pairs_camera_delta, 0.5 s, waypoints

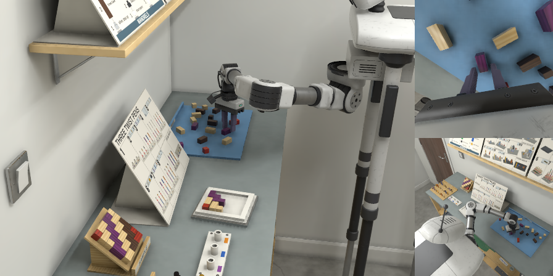R 84 -43 2172, 0 91 42, -73 -29 62, 31. Base. Camera 1780, 1 -90 -43

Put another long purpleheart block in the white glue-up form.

position x=+0 y=-5 z=-3 grip=-31 | base forward=+0 left=+0 turn_left=+0.0
